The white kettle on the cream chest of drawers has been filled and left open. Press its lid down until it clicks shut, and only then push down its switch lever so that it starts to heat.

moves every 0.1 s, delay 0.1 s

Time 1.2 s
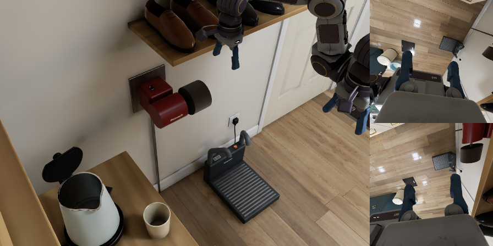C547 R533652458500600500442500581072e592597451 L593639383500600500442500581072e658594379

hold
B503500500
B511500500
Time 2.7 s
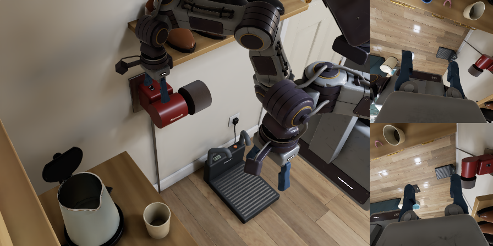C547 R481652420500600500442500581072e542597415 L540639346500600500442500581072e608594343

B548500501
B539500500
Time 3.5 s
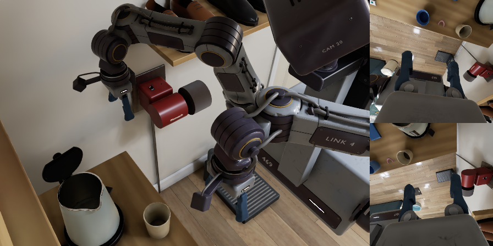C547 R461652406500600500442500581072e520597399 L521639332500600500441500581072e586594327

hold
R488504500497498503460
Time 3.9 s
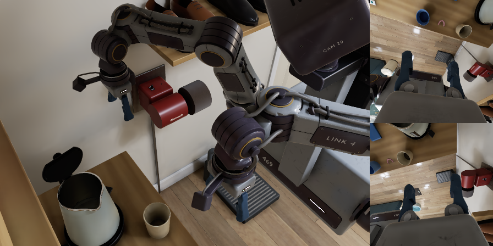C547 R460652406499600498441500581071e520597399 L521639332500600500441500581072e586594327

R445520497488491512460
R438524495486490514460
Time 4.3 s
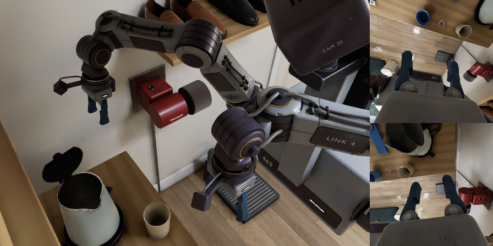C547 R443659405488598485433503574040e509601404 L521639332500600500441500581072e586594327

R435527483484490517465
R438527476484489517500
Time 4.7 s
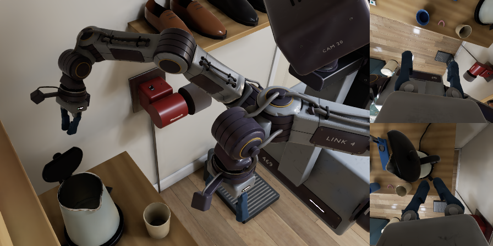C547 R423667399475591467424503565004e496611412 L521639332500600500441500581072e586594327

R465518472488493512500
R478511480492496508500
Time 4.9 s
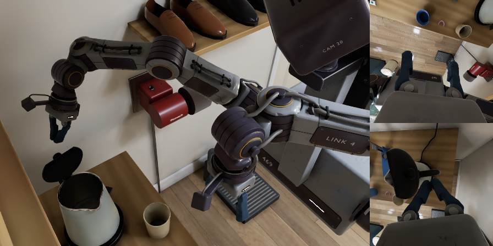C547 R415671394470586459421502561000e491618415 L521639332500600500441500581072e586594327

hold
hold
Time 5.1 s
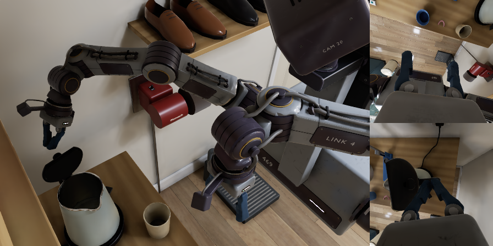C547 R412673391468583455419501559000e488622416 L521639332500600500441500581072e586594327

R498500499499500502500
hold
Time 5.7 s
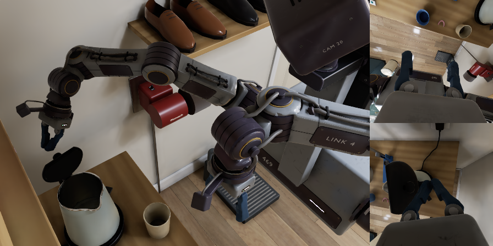C547 R411673391466582454419500559000e488622415 L521639332500600500441500581072e586594327

R516499484
R524499477
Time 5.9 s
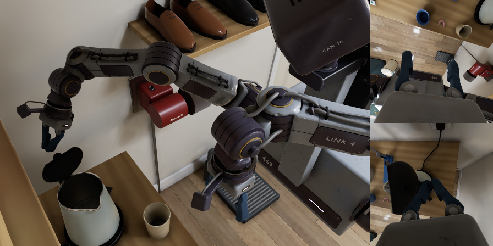C547 R412673389466582454419500559000e489622415 L521639332500600500441500581072e586594327

R529499473
R533500470
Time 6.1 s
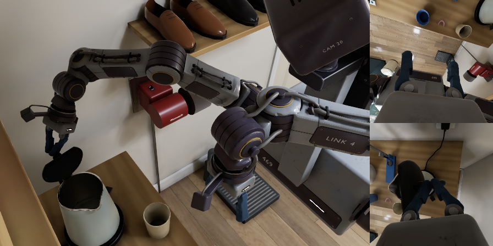C547 R416673385466582453419500559000e491618410 L521639332500600500441500581072e586594327

R534502469
R534505469
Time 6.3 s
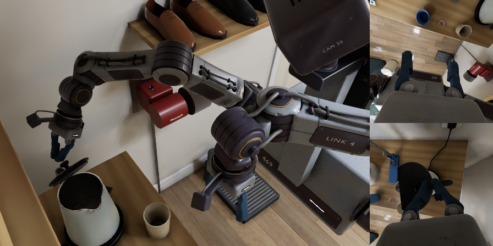C547 R421673381466582453419500559000e495614404 L521639332500600500441500581072e586594327

R533510470e524491465
R529518473
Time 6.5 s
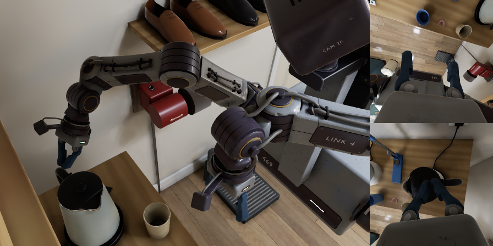C547 R427674375466582453419500559000e499611399 L521639332500600500441500581072e586594327

R524524477
R516525485
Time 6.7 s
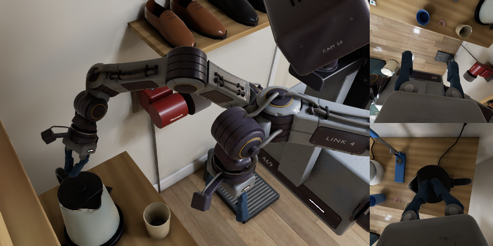C547 R431677371466582453419500559000e503610393 L521639332500600500441500581072e586594327

R509522492
R504518497
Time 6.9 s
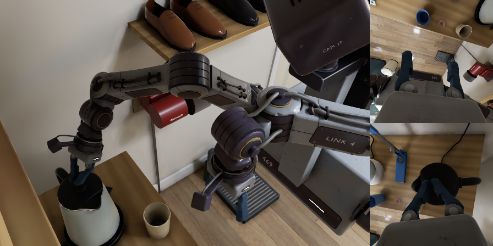C547 R434681369466582454419500559000e504611389 L521639332500600500441500581072e586594327

R502514499
R501509500
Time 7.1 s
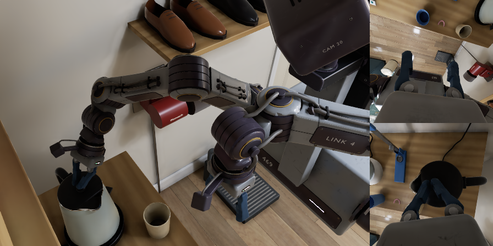C547 R434684368466582453419500559000e504612388 L521639332500600500441500581072e586594327

hold
hold
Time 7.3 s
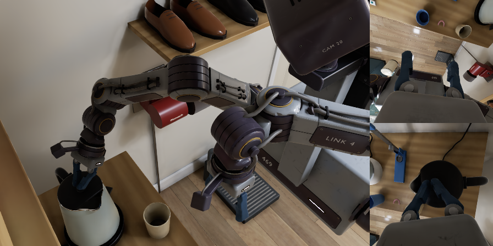C547 R434684368466581453419500559000e504612388 L521639332500600500441500581072e586594327

hold
R502496508502499498500
R504487518503498498500
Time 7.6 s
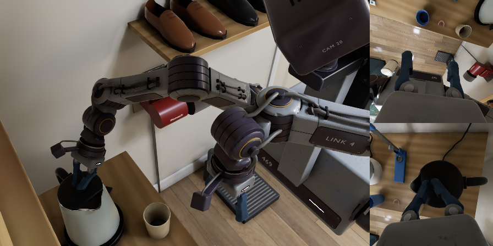C547 R434684368466581453419500559000e504612388 L521639332500600500441500581072e586594327

R507483537504497497500
R509484551504496497500
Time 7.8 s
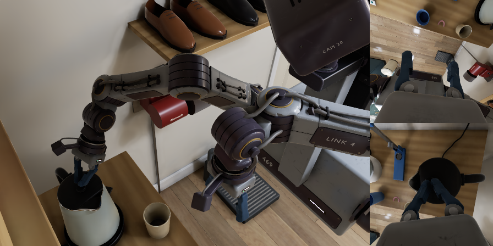C547 R435682371467583454419500558000e504612389 L521640332500600500441500581072e586595327

R510500561505495497500
R511519563506495496500
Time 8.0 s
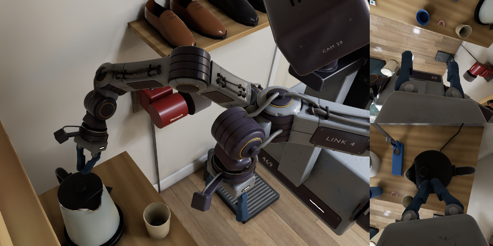C547 R437680380469584456417500556000e504609392 L521639332500600500441500581072e586594327

R509538555506495496500
R508552546506495496500
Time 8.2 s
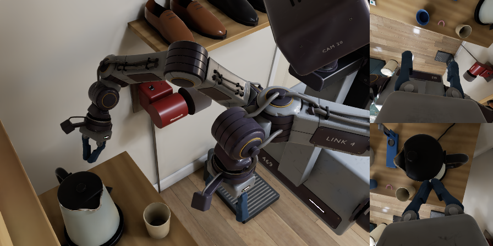C547 R438683390472586458416500554000e503609396 L521639332500600500441500581072e586594327

R506562534506495496500
R505568524506495496500
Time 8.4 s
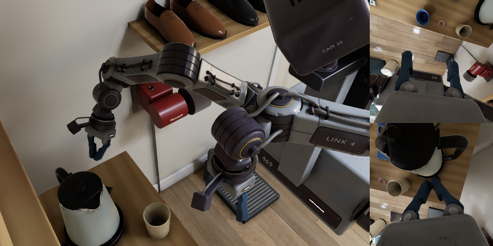C547 R439692397475588459414500552000e499612399 L521639332500600500441500581072e586594327

R503571514506495497500
R502570507506495497500
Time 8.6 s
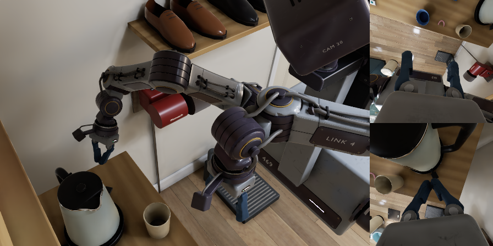C547 R440703400479590461413500549000e494617400 L521639332500600500441500581072e586594327

R501562502505496498500
R500550499505497498500e485536493
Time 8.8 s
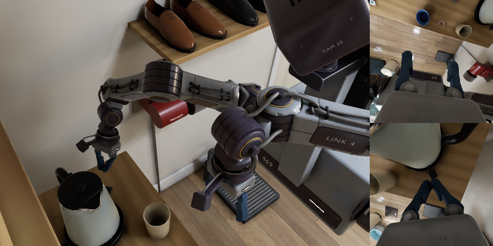C547 R440714401481591464411500546000e489624400 L521639332500600500441500581072e586594327

R500532498503498499500
hold
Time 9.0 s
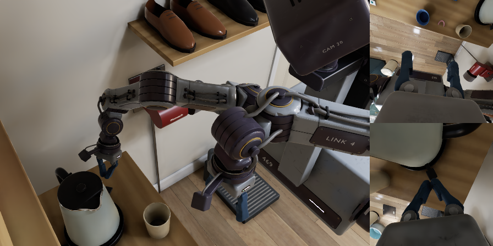C547 R440722401483592466411500545000e486630400 L521639332500600500441500581072e586594327

hold
R500502500
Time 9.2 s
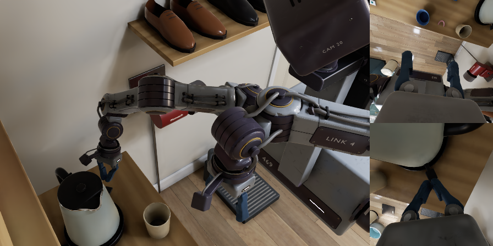C547 R440724401483593466410500544000e485633399 L521639332500600500441500581072e586595328

hold
hold
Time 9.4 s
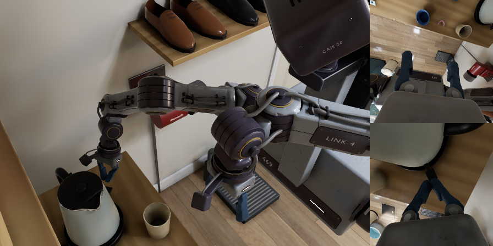C547 R440724401483593466410500544000e485633399 L521639332500600500441500581072e586595328

R499508496
R498516493
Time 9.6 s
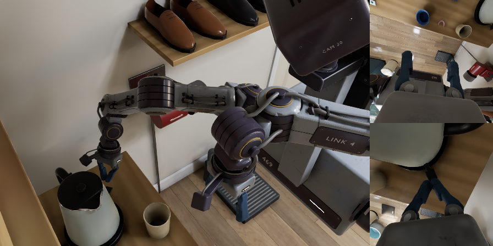C547 R440724401483593466410500544000e485633399 L521639332500600500441500581072e586595328

R498523492
R498525493
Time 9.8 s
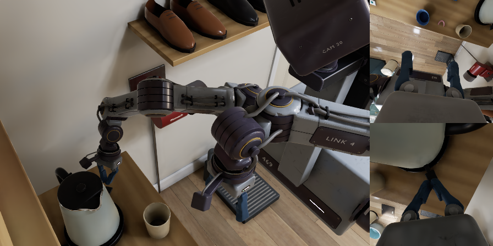C547 R440727399484593466410500544000e485635398 L521639332500600500441500581072e586595327

R499522496
R499518498
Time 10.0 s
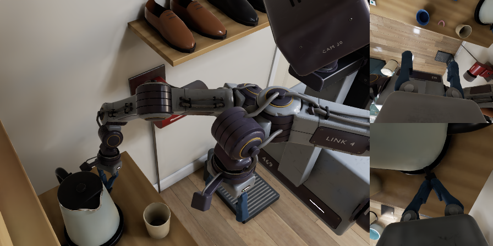C547 R440732398484593466410500544000e484638398 L521639332500600500441500581072e586595328

R499514499
R500512500
